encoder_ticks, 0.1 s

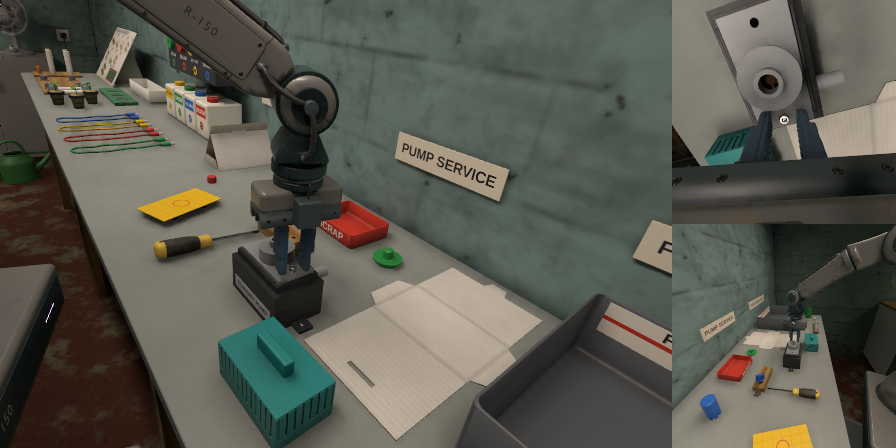R joints 4 20 -1 104 0 57 -102, 533 -42 97, -1 0 -100, 99 12 -1, 24. Torso joints 408. Base. Camera 403 -480 400, 35 82 -46, 93 -35 10
2097,2273,2039,3231,2050,2692,885,24,408,0,0,2048

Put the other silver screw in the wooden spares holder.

2098,2269,2039,3236,2052,2685,884,0,408,0,0,2048
